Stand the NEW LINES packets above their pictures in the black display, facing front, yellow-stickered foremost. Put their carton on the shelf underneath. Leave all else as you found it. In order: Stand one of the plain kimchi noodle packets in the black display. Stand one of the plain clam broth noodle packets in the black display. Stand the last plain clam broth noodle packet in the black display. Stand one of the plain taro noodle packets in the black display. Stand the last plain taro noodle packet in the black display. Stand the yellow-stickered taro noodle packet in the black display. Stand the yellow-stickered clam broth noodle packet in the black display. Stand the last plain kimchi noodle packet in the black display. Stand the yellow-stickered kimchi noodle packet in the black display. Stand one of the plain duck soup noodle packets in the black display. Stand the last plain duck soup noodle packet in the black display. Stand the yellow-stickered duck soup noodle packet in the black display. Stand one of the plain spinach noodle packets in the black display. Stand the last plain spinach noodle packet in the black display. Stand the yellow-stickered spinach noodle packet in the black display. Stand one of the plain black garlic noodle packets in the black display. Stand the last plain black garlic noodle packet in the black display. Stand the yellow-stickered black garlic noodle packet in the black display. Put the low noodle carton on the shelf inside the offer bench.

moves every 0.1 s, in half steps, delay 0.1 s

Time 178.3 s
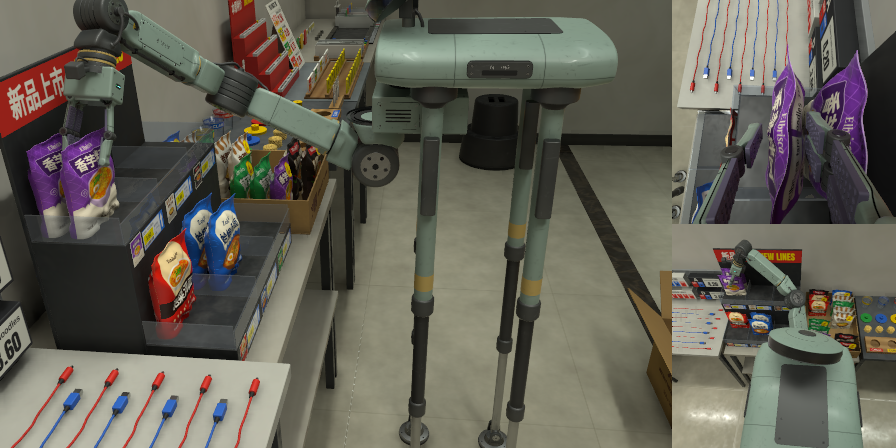C527 R391596506490586451401495511045e439595597

R503478512
R505456527
R507434539
R510420552
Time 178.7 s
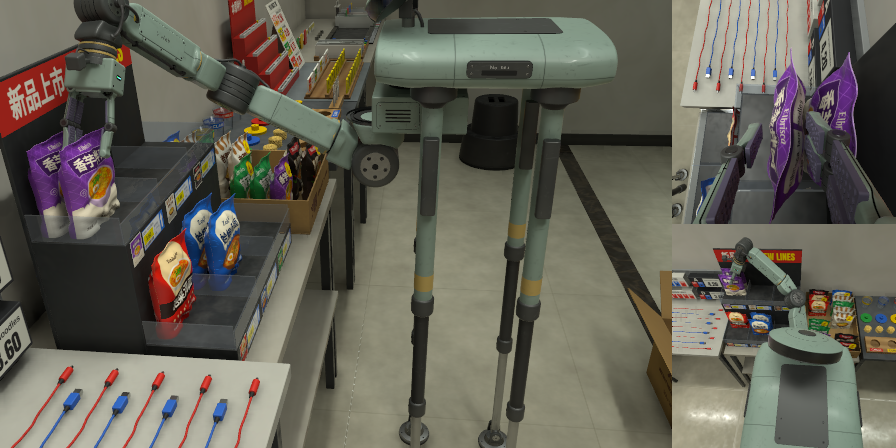C527 R392592508490586451401495511045e441593597

R518426565
R527448578
R536484587500500498500
R542516590
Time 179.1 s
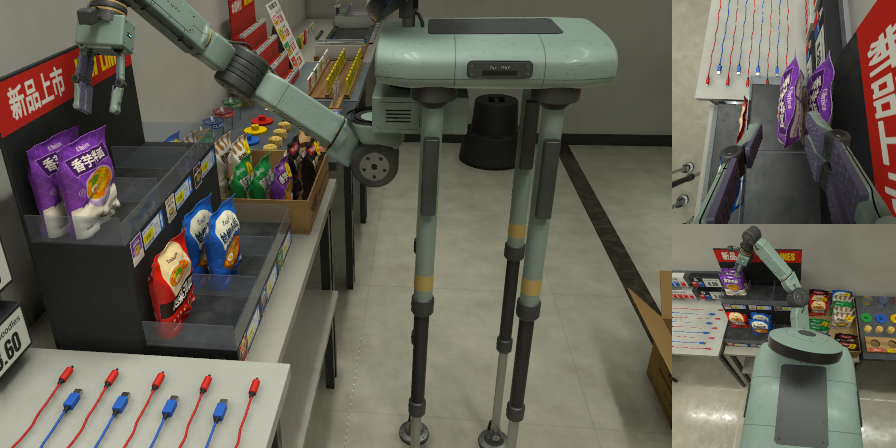C527 R397576525490586450401495511045e445586608

R544538588
R546546584
R548550586500500496500
R548550586e511554596
